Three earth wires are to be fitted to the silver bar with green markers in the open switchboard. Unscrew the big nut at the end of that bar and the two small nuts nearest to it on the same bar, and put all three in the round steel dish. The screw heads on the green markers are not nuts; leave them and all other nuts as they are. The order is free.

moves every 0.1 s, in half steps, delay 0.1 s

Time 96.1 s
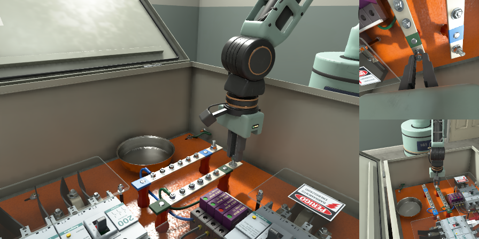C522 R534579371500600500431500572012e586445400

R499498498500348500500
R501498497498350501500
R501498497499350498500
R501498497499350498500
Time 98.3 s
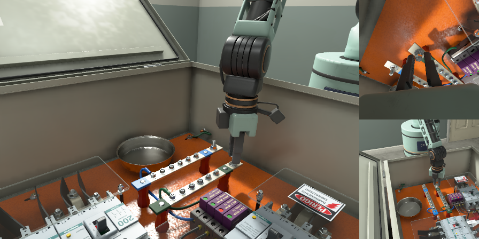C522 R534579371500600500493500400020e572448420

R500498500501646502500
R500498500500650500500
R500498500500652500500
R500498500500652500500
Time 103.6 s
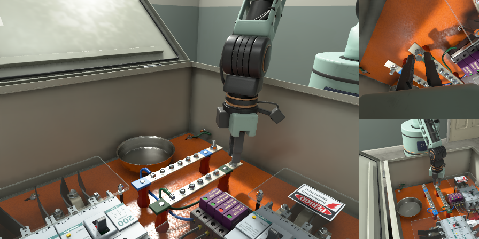C522 R533578371500600500493500400019e572448421

R500498500500646500500
R500498500500650500500
R498498501500652500500
R500498500500652500500
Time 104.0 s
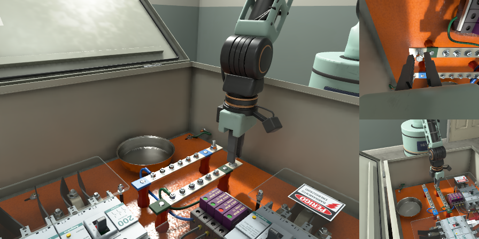C522 R534578371500600500424500435019e577445413

R500498500502652499500
R500498500502652499500
R500498500502652499500
R500500500501652502500
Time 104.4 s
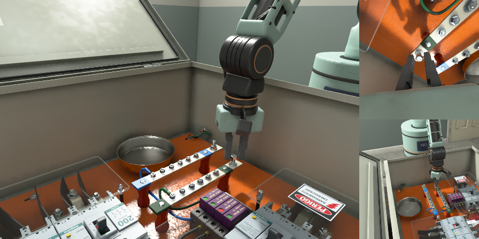C522 R533578371501600500401501512019e582445405

R500500500501652502500
R500500500501652502500
R500498500500652500500
R501498502500652500500
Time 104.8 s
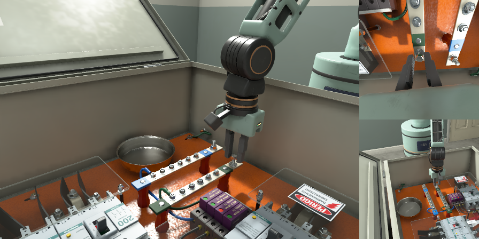C522 R533578370500600500441500581019e588446397

R501498502500652500500e541514449
R500500500500652500500
R500498500500652500500
R500498500500650500500
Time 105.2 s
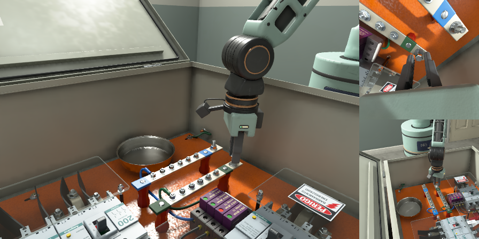C522 R534578371500600500520500598019e594448390

R500498500500644500500
R500500500500614500500
R500500500500576500489
R500500500
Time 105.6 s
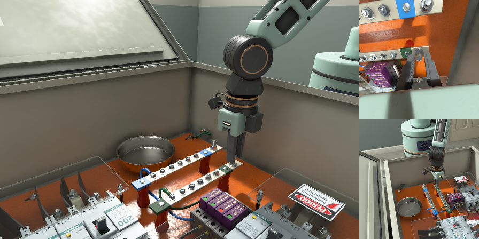C522 R533578371500600500576500564019e598451384

R500498500500506500500
R500498500500456500500
R500498500500408500500
R500498500500372500500
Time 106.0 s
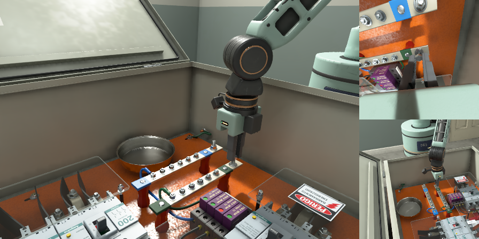C522 R533578371500600500568500573013e597450385

R500498500500356500495
R500498500500350500504
R500498500500350500500
R500498500498348501500e469482543
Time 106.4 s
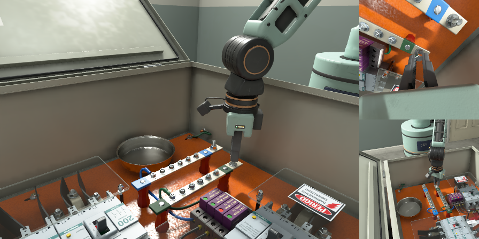C522 R534578371500600500496500600012e592447392

R500498500498348501500
R500498500500348500500
R500498500500348500500
R500498500500350500500
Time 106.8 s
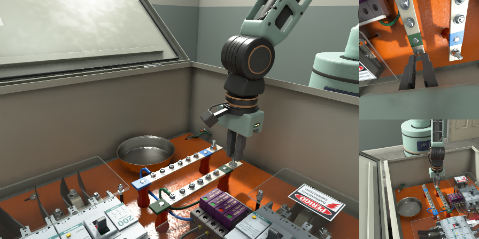C522 R533578371500600500424500565012e587445399

R501498497500350500500
R501498497500350500500
R501498497500348500500
R501498497499348498500
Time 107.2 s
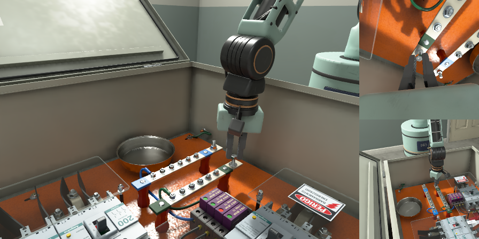C522 R533578371500600501401500489012e581445406

R501498497499348498500
R501498497499348498500
R501498497497348499500
R502498499497348499500
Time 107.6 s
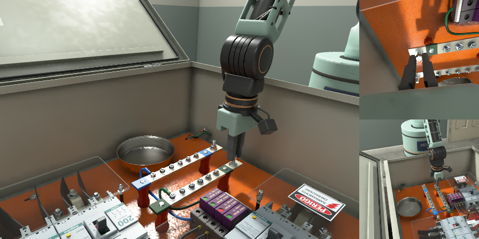C522 R533578371500600501441501420012e576446415

R502498499497356499500
R502498499500388500500
R502498499500426500510
R502498499500462500507
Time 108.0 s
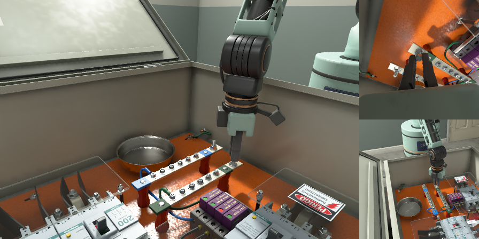C522 R533578371500600500503500400012e572448421

hold
hold
hold
R501498502500500500500
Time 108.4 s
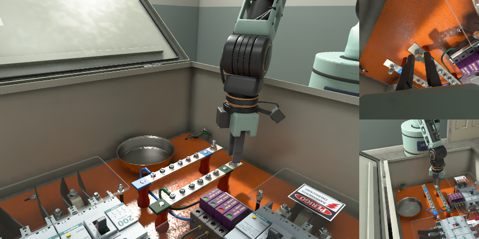C522 R533578370500600500510500401020e571448422

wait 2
R500500500
R500500500500508500500
R500500500500546500500
R502500499500590500500e521488465
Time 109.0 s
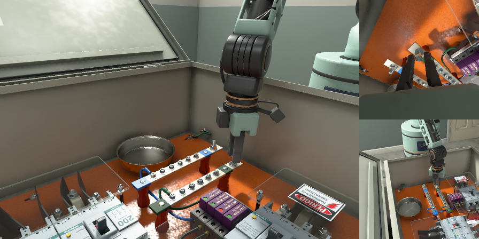C522 R533578371500600500505500400020e571448422

R502498499500626500500
R500498500500644500500
R500498500500650500500
R498498501500652500500
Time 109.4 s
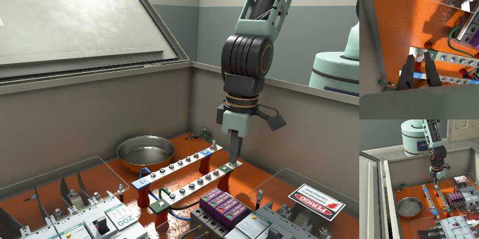C522 R534578371500600500439500421020e576446414

R500498500500652500500
R500498500500652500500
R500500500500652500500
R500500500500652500500
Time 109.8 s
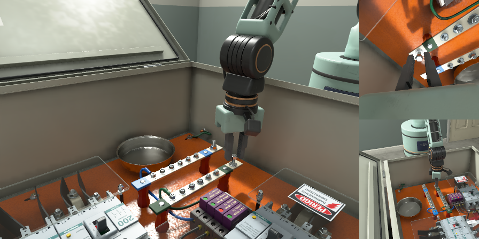C522 R534578371500600500400500492020e581445407

R500500500500652500500
R500498500502652499500e542504445
R500498500502650499500
R500498500502650499500
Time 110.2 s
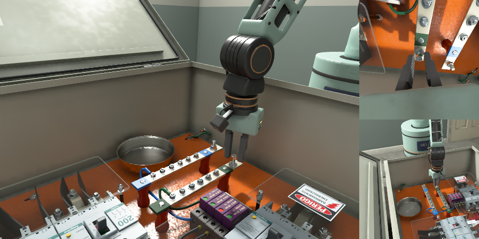C522 R534578371501600500426501567020e586445399

R500498500501652502500
R500498500501652502500
R500500500501652502500
R500500500500652500500
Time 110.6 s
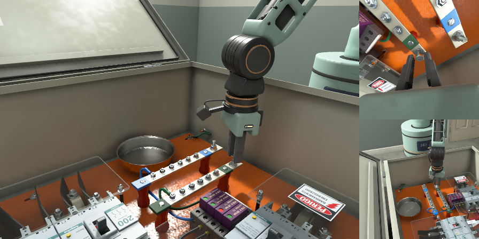C522 R534578370500600500499500600020e593447391

R500500500500652500500
R500498500500646500500
R500498500500614500500
R500498500500574500489
